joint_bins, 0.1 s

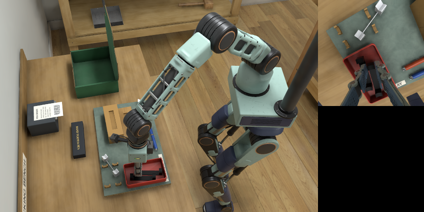R joints -37 45 0 88 -1 46 36, 476 338 54, 1 0 -100, 2 -100 0, 23. Torso joints 388. Base. Camera 427 920 1118, -2 -64 -77, -100 -1 3

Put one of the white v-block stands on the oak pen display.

128 126 128 128 128 130 128 42 128 128 128 128
